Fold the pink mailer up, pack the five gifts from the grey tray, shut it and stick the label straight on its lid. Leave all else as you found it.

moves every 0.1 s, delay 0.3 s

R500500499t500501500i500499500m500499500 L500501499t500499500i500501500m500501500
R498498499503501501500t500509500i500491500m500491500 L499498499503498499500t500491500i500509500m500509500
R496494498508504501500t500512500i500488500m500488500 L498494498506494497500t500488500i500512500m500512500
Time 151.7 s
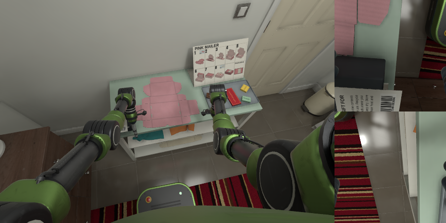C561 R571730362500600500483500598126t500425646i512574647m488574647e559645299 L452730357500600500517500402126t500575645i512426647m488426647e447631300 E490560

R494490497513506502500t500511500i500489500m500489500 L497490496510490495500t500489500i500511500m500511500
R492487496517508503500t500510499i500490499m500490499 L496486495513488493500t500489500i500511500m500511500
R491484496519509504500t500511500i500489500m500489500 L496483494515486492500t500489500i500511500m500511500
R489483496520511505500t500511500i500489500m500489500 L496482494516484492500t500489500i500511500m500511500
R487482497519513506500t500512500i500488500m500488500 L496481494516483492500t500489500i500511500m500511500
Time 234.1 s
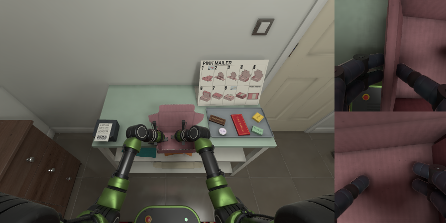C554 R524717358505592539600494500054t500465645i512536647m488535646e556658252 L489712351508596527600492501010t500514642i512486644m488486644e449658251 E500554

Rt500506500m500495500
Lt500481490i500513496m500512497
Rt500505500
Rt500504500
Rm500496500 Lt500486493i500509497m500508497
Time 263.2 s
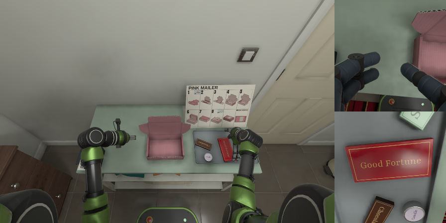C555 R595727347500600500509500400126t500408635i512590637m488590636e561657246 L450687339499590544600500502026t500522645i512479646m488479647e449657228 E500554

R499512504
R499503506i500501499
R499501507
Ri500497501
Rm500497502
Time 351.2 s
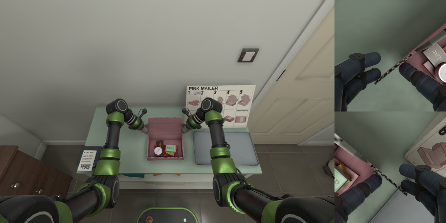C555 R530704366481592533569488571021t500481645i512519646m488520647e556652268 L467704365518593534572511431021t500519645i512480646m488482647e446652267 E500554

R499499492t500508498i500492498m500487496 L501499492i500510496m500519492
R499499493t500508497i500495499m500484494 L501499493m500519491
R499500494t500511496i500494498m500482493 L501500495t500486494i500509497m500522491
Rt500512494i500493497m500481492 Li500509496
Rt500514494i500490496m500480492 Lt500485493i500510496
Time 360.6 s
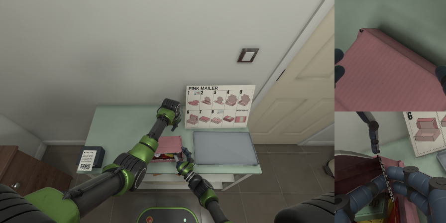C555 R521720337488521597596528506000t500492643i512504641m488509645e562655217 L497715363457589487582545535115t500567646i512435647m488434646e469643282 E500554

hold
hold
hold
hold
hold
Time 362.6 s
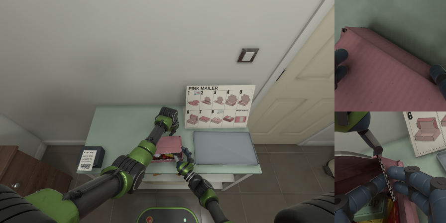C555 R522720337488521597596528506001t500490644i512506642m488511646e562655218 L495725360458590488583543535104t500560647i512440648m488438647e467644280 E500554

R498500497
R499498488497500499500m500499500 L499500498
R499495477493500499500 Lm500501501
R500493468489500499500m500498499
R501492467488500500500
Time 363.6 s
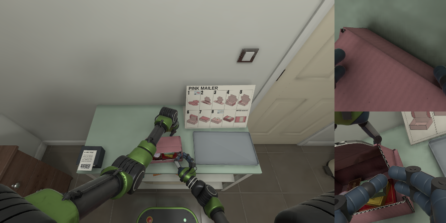C555 R524717327488535593596528502005t500488644i512507642m488512645e567651205 L495725360458590488583543535112t500565645i512437647m488435647e467644280 E500554

R516494500482498495500t500495501i500507502 L498504495504495493500m500504501
R508493501479497492500 L498504495504495493500
R505492502478497492500 L498504495504496493500
R504492503478498492500 L499505495504497492500
R503493502477498492500t500496500i500505500m500504500 L499505495504498493500m500504501
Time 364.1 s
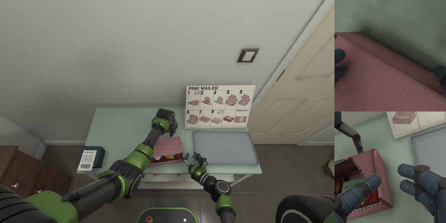C555 R535714326488552584597524499022t500480645i512518646m488519646e555649199 L495726359465593489584536541112t500565645i512437647m488435646e465646277 E500554

R502494501477498493500t500487500i500513500m500513500 L499505496504498493500
R500496499477497494500t500480500i500521500m500521500 L498505496504498493500t500499500m500503501
R494500494477497497500t500481500i500520500m500520500 L498505496504498493500t500495501i500503500m500505501
R488505489477498500500i500513500m500513500 L498507495503498493500t500489502i500507501m500510502
R479510482477499505500t500493500 Lt500484502i500512502m500515503
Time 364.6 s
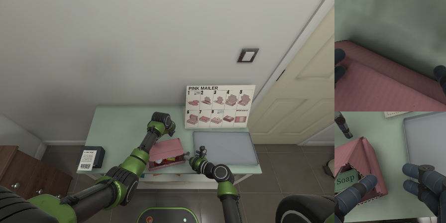C555 R537712327492577563599513497038t500472646i512526647m488526647e556651202 L495727358475596492585526546112t500565645i512437647m488435646e462649272 E500554

R471514478478500509500t500495500 L498508494502499495500t500502499i500499500m500506502
R467518474478500511500 Lm500508502
R468518475480500512500t500498499 L498508494m500509503
R477513481485500509500 Lm500510503
Lt500502500m500511504
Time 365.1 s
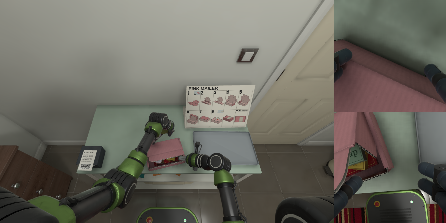C555 R530715321487593535599516495070t500455646i512542647m488543647e558653210 L495727359480598494585521548100t500555647i512443648m488433645e460650271 E500554

Rt500501500 Lm500513504
Rt500502501 Lm500514504
Lm500515504
Lm500516504
Lm500516504
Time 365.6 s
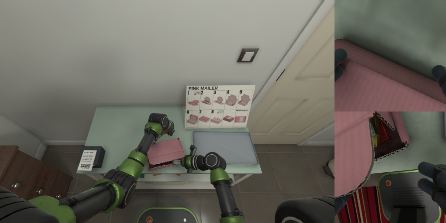C555 R523719315478596520597524492071t500455645i512542647m488543647e559654214 L495727358480598494585521548110t500563645i512439647m488433645e460650270 E500554

R499501500 Lm500517504
R498501500 Lm500518504
Rt500500499 Lm500519504
Lm500520504
hold
Lm500521504
Lm500522504
Lm500523504
R500499497500497500500
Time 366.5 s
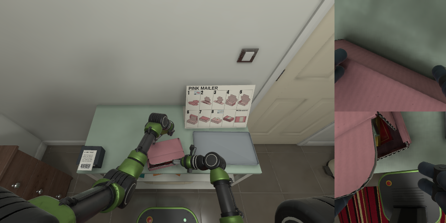C555 R522719316478595520597524492069t500456645i512542647m488543647e559654214 L495727359480598493585521548109t500563645i512439647m488434646e460650271 E500554

R502494493500491499500 Lm500524504
R505485491500486499500t500499501 Lm500524504
R507473491500484499500 Lm500525504
R507462497500484500500 Lm500525503
R505455505499485500500t500501500
R502462518499488500500
R498478532499492500500 Lm500525503
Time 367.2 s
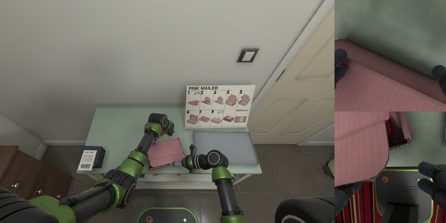C555 R524714313476595518597524505070t500455646i512542647m488543647e558655214 L495727358480598493585521548108t500563645i512439647m488436646e460650270 E500554

R497493534
R497500524
Lm500525502
hold
Lm500526502
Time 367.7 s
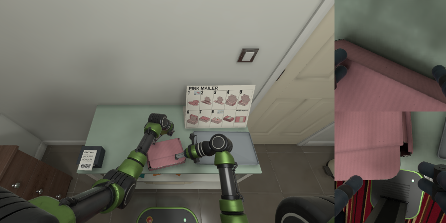C555 R524701321473595513595524520069t500456646i512542647m488543647e557657227 L495727358480598494585521548108t500563645i512439647m488437647e460650270 E500554

hold
hold
hold
hold
R501502499
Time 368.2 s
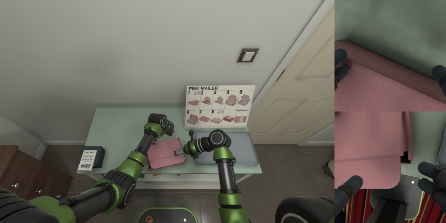C555 R524701324473596513595524520069t500456646i512542647m488543647e558657230 L494727358480598494586521548107t500563645i512439647m488438646e460650270 E500554

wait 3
R501521497
R502539495
R503544491
R503535490
R503526489
R502523490
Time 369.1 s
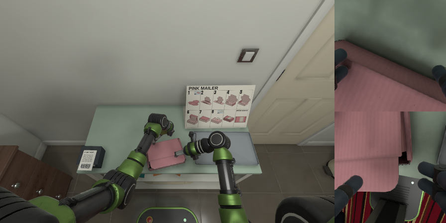C555 R525706324473596513595524520069t500456646i512542647m488543647e557657229 L494727358480598494586521548107t500563645i512439647m488438646e460650270 E500554

R502523491
R502523492 Lm500523502
R501522493 Lm500522502
R501519494 Lm500520502
R501515495 Lm500519502
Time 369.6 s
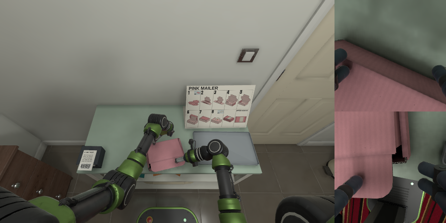C555 R526718320473595513595524520069t500456646i512542647m488543647e557657226 L494728358480598494586520548106t500563645i512439647m488441647e460651270 E500554

R501511497 L501503497m500517502
R500507498 L501497498
L501492497501499498500m500515502
L500492492501495499500m500512501
Rt500499500 L497495486501490499500m500501500
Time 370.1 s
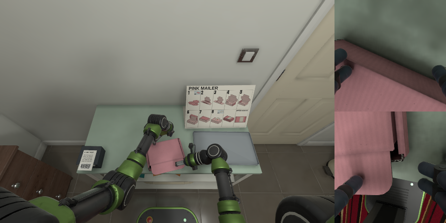C555 R526726318473595513595524520069t500456646i512542647m488543647e557657226 L494728358481598494586520548105t500563645i512439647m488443648e459651269 E500554

L495498480501486500500m500486498
L494500479501485500500m500483498
L496505482501489500500m500486498
L498510487
L500511491m500496499
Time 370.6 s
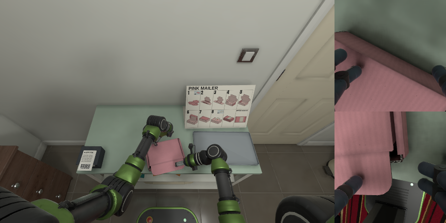C555 R526726318473595513595524520070t500456646i512542647m488543647e557657225 L494725354482598493581518555100t500563645i512439647m488453649e458653264 E500554

L501508494
Rt500501500 L501505495
hold
Lm500501500
R500501498
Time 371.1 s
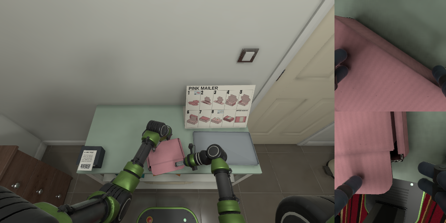C555 R526726318473596513595524520070t500455646i512542647m488543647e557657226 L493728349483598492575518563107t500563645i512439647m488438647e456654259 E500554

hold
Lm500502501
hold
hold
R499500498
hold
Lm500503501
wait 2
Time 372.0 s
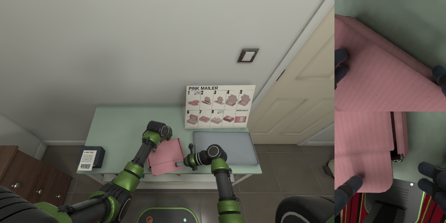C555 R526726318473596513595524520069t500456646i512542647m488543647e557657225 L493728349483598492575518563108t500563645i512439647m488437646e456654259 E500554

R503506489500506500500
R507511481500511499500 Lm500503501
R507515480501512497500
R504516487501508494500
R500517496501504492500 Lm500504501
R498517501500502491500
R497517505500501490500
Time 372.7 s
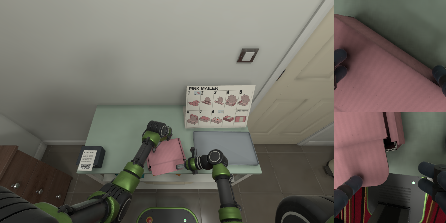C555 R527728313475596515597523511070t500455646i512542647m488543647e557656219 L493728349483598492575519563108t500563645i512439647m488438647e456654259 E500554

R497514507500501489500
R497510507t500503501
R498507503t500504501 Lm500507502
R497505494496501497500 Lm500508502
R497504485493501497500t500504501
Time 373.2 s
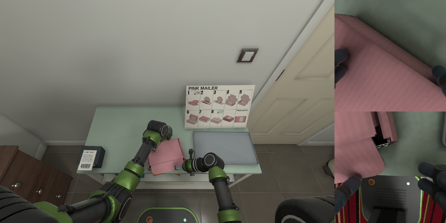C555 R527733315485597517599514507072t500454645i512542647m488543647e558656220 L493728350482598491575519563109t500563645i512439647m488436646e456654261 E500554

R499503478 Lm500508502
R502502476496500498500t500502500 Lm500509502
R502500483
R500499493t500499500
Rt500498500 Lm500508502
